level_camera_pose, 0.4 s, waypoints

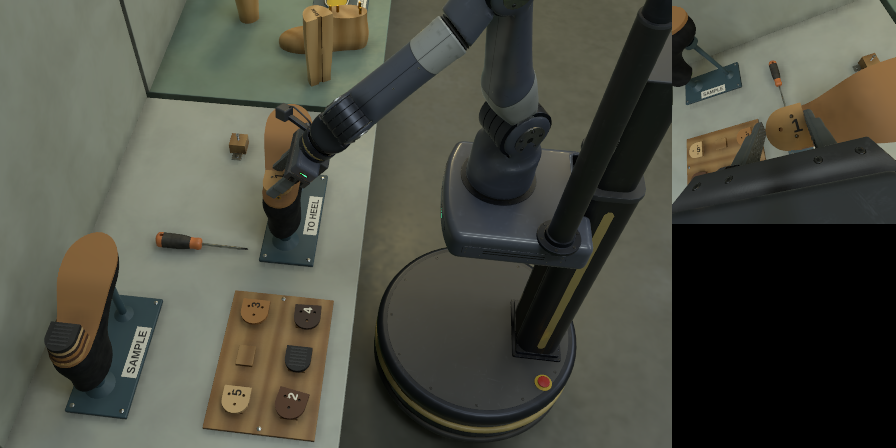R -112 1028 880, -60 80 7, 13 0 99, 57. Base. Camera 2067, 0 80 60, 100 0 0
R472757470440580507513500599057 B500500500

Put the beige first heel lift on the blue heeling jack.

R472761470440580507511500599044 B500499500
